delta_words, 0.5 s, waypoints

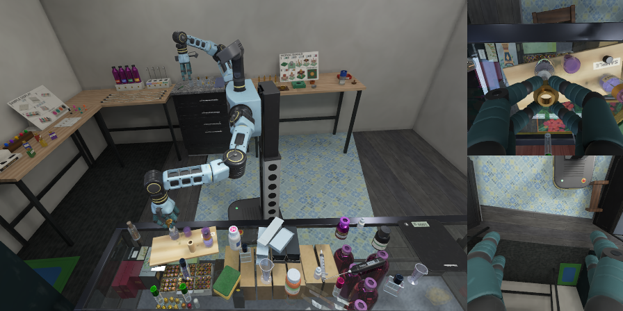R -335 450 1518, 0 100 0, 9 0 -100, 112, tips 19 -66 131, 19 66 131, -19 66 131, -19 -66 131. L -330 765 614, 0 100 -1, 100 0 -6, 6, tips 19 11 129, 19 -10 130, -19 -11 130, -19 13 130. Base. Camera 1786, -5 59 81, 100 8 0

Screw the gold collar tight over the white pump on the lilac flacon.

R near 1 L left 1 down 11 away 6 tipaway 1 close 6t499488495i500521489m500520490r500479490 B500500500
